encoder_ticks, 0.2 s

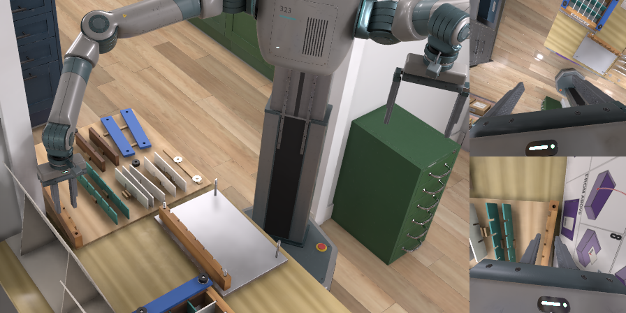R joints 81 50 -115 60 100 -59 -41, 667 -545 955, 2 -1 -100, 76 -65 2, 38. L joints 138 48 -120 92 -60 97 -143, 576 358 1454, 0 0 -100, 0 -100 0, 128. Torso joints 924. Base. Camera 1837 225 2320, -74 -17 -65, -28 96 7
2971,2620,742,2733,3190,1380,1580,38,3619,2592,677,3092,1371,3149,425,128,924,0,0,2048

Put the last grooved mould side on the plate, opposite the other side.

2958,2616,746,2715,3191,1387,1569,38,3619,2592,677,3092,1371,3149,425,128,924,0,0,2048
